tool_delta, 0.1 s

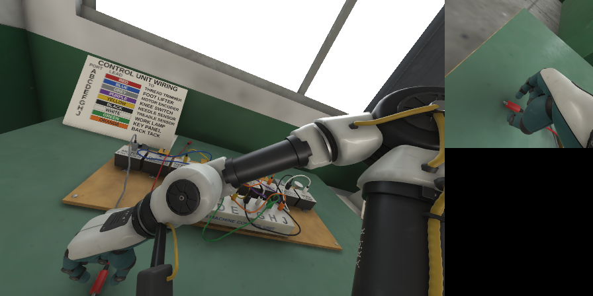R -92 346 128, 1 100 -7, -100 0 -8, 17, tips 16 24 124, 16 69 125, 7 44 67, -10 42 61, -22 40 54. Base. Head -52 10. Camera 372, 14 41 90, 94 -33 0

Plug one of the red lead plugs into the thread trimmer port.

R502500477500500500499t499500501i500501500m500500506r500499505l501498503 B500500500
